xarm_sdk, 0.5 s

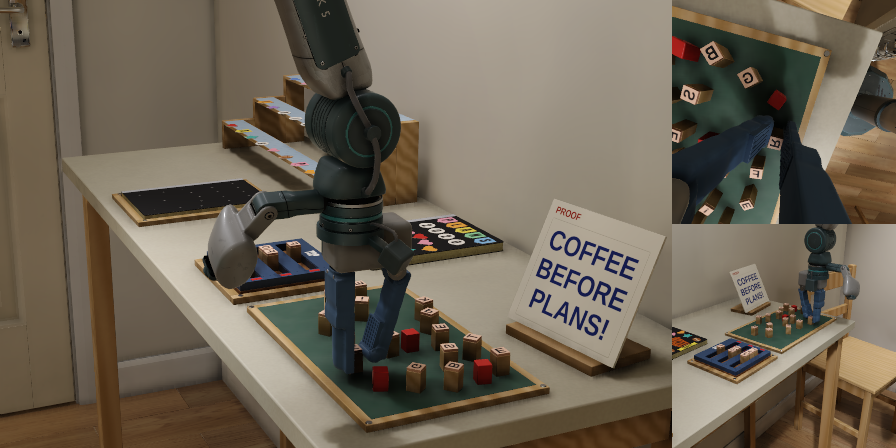R 513 -156 23, 0 0 -100, -92 38 0, 15. Camera -233 -922 502, 66 69 -30, 73 -69 0
arm.set_servo_cartesian([512.5, -156.0, 23.0, 179.8, 0.2, -112.4])
arm.set_gripper_position(140)

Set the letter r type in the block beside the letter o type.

arm.set_servo_cartesian([525.4, -129.9, 65.4, 179.9, 0.2, -125.8])
arm.set_gripper_position(104)
